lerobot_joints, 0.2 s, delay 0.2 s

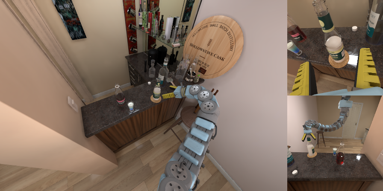R joints 42 19 16 15 78 -34 -62, 658 -446 1211, 78 34 -53, 40 -92 0, 92. Torso joints 491. Base. Head -29 49. Camera 288 -38 1758, 58 -32 -75, -48 -88 0
{"j1.pos": 42.4, "j2.pos": 19.1, "j3.pos": 16.1, "j4.pos": 14.8, "j5.pos": 78.4, "j6.pos": -33.5, "j7.pos": -62.2, "grip.pos": 100, "t1.pos": 491.3, "forward.pos": 0.0, "left.pos": 0.0, "turn_left.pos": 0.0, "pan.pos": -28.9, "tilt.pos": 48.6}

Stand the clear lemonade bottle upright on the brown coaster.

{"done": true}
